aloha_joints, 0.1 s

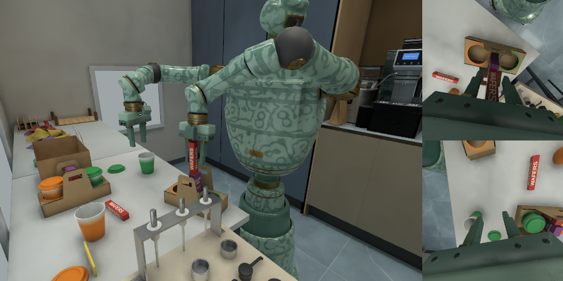R joints 107 68 -106 109 123 -101 156, 438 -358 192, -1 -1 -100, 99 10 -1, 43. L joints 116 -12 -116 88 124 -75 121, 406 -104 172, 14 2 -99, -11 99 1, 44. Torso joints 338. Base. Camera 904 313 456, -77 -55 -32, -58 81 1
[2.022, -0.209, -2.028, 1.538, 2.169, -1.311, 2.120, 0.40, 1.872, 1.187, -1.848, 1.908, 2.146, -1.758, 2.722, 0.39, 0.338, 0.000, 0.000, 0.000]

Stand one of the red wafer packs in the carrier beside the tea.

[2.049, -0.185, -1.989, 1.522, 2.247, -1.362, 2.082, 0.40, 1.871, 1.186, -1.848, 1.908, 2.146, -1.758, 2.722, 0.39, 0.338, 0.000, 0.000, 0.000]
